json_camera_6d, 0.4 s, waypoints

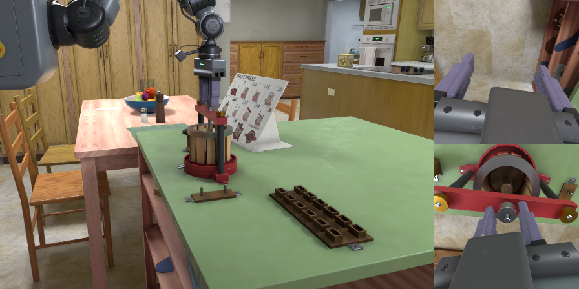R -22 -126 1094, 0 96 27, 58 22 -79, 36. L -702 -275 1310, 0 96 27, 99 -4 15, 94. Base. Camera 380, 0 -96 -27
{"right": {"position": [-0.022, -0.126, 1.094], "rotation": [0.816, -0.151, 0.558, 0.578, 0.218, -0.786], "gripper": 0.036}, "left": {"position": [-0.702, -0.275, 1.310], "rotation": [-0.157, -0.262, 0.952, 0.988, -0.044, 0.151], "gripper": 0.094}, "base": [0.000, 0.000, 0.000]}

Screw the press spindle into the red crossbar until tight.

{"right": {"position": [-0.022, -0.126, 1.095], "rotation": [0.102, -0.260, 0.960, 0.995, 0.027, -0.098], "gripper": 0.036}, "left": {"position": [-0.701, -0.275, 1.310], "rotation": [-0.157, -0.262, 0.952, 0.988, -0.044, 0.151], "gripper": 0.094}, "base": [0.000, 0.000, 0.000]}
